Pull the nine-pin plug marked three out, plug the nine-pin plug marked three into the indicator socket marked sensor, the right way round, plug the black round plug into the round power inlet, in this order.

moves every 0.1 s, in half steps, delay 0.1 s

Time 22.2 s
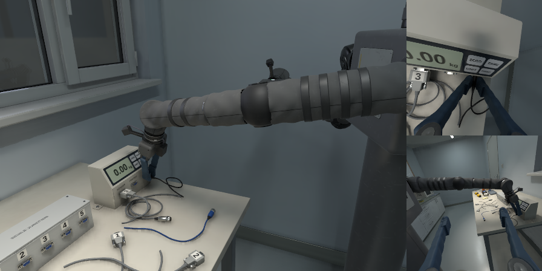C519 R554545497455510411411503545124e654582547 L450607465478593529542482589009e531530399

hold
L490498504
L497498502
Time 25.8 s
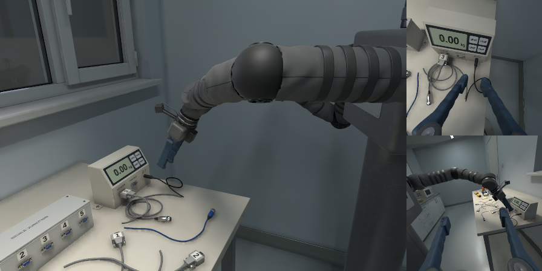C519 R553545497455510411411503545124e654582547 L466590457454586521541500591032e525509369

hold
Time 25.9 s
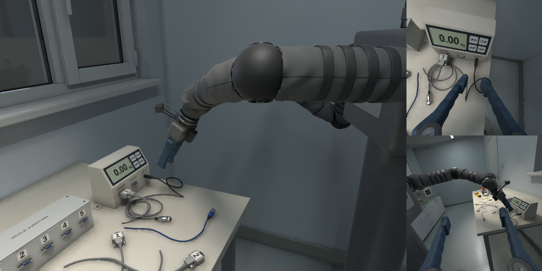C519 R553545497455510411411503545124e654582547 L466590457454586521541500591032e525509369

done
